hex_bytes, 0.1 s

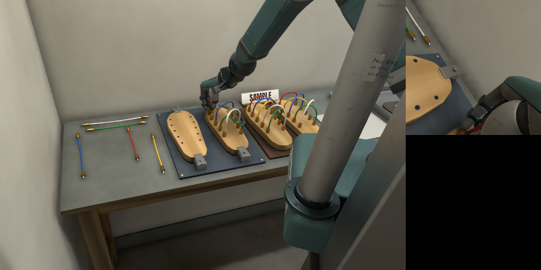R 55 559 870, 2 100 2, -61 0 79, 0, tips 15 39 124, 21 58 126, 4 49 125. Base. Camera 612, 4 61 79, 100 -6 0

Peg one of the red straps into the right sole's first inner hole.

8008027EB800800800FE77FD8137F57FC7E57F38018227F5800800800
